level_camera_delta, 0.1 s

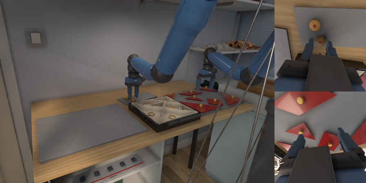R 460 352 1116, 0 100 0, 96 0 28, 94. L -14 396 1031, 0 100 0, 86 0 50, 37. Base. Camera 438, 1 33 94, 100 -3 0

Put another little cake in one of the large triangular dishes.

R500500500 L500508499 B500500500
